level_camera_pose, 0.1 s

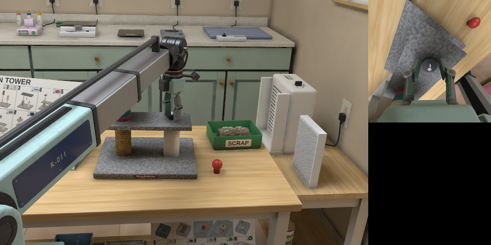R -25 506 1253, 0 100 0, 61 0 -79, 45. Base. Camera 1405, 1 39 92, 100 -3 0
R494626563500600500561500421045 B500500500

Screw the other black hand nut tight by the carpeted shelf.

R494626563500600500562500421005
